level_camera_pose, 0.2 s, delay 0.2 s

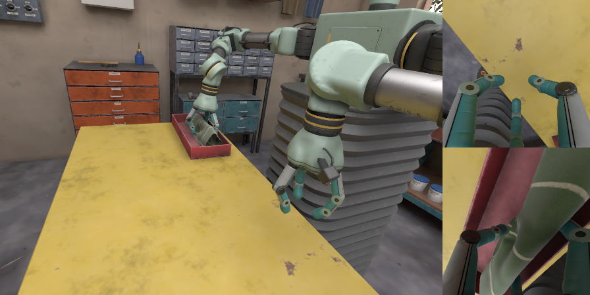R -54 345 875, -16 99 -6, 93 17 34, 88, tips 0 -27 147, 56 33 146, -56 33 146. L 175 275 367, 0 100 0, -94 0 -35, 48, tips 0 32 147, 28 -16 147, -28 -16 147. Base. Camera 373, 4 42 91, 100 -8 0
R486586469484599494593517534088t500500500i500500500m500500500 L544569342500600500406500465048t500500500i500500500m500500500 B500500500

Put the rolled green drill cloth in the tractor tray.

R486586469484599494593517534103t500477500i499499501m500499500 L544569342500600500406500465049t500499499m500499500
